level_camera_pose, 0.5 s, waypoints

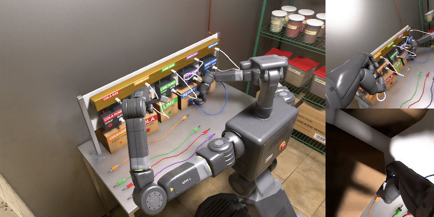R 128 1059 1297, -79 49 -37, 40 86 31, 1, tips 13 36 105, 18 59 108, 6 45 63, -10 43 56, -22 41 51. L -91 646 805, 19 88 43, 14 41 -90, 18, tips 17 -24 106, 17 -70 108, 6 -43 74, -10 -40 66, -22 -39 59. Base. Camera 1103, -4 64 77, 100 6 0
R532765574421549463540586531001t500500500i500500500m500500500r500500500l500500500 L477662451519588543514541410018t500500500i500500500m500500500r500500500l500500500 B500500500

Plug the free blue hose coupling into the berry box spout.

R530763577421549463539587532000t507524483i506473479 L477662452520588543515541410018t499501500m500500499
